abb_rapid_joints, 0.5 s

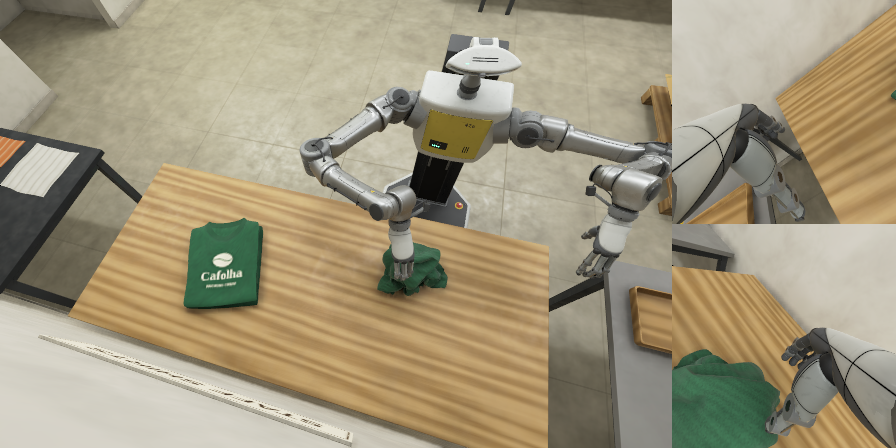R joints 82 52 -57 97 -109 76 -139, 641 -76 178, 0 -1 -100, 93 37 0, 87, tips 10 0 134, 25 102 135, 6 103 135, -11 103 131. L joints 20 91 10 131 83 -85 47, 506 427 257, 0 0 -100, -100 0 0, 104, tips 9 10 133, 25 -112 135, 7 -113 135, -11 -113 131. Torso joints 591. Base. Camera 1064 -110 1220, -42 -19 -89, -30 95 -6
T_ROB_R: MoveAbsJ [81.9,52.4,-57.2,97.4,-109.0,75.5,-138.8], vmax, fine, tool0;
T_ROB_R: g_MoveTo 87.0;
T_ROB_R: Set_thumb [10.3,-0.4,133.7];
T_ROB_R: Set_index [24.7,102.4,135.2];
T_ROB_R: Set_middle [6.4,103.2,135.3];
T_ROB_R: Set_ring [-11.3,102.9,131.3];
T_ROB_L: MoveAbsJ [20.1,90.9,9.7,130.9,83.4,-85.2,46.9], vmax, fine, tool0;
T_ROB_L: g_MoveTo 103.7;
T_ROB_L: Set_thumb [8.8,9.9,133.1];
T_ROB_L: Set_index [24.9,-112.5,134.8];
T_ROB_L: Set_middle [6.5,-112.6,135.3];
T_ROB_L: Set_ring [-11.4,-113.3,131.3];
Set_torso [591.5];
Set_base [0.0,0.0,0.0];

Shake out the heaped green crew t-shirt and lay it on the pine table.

T_ROB_R: MoveAbsJ [74.9,50.5,-59.3,97.9,-111.1,66.5,-147.0], vmax, fine, tool0;
T_ROB_R: g_MoveTo 85.8;
T_ROB_R: Set_thumb [10.7,0.6,134.0];
T_ROB_R: Set_index [24.7,102.3,135.6];
T_ROB_R: Set_middle [6.5,102.2,135.3];
T_ROB_R: Set_ring [-11.3,102.2,131.3];
T_ROB_L: MoveAbsJ [20.2,91.0,9.6,130.9,83.4,-85.2,46.9], vmax, fine, tool0;
Set_base [0.0,-0.1,0.0];
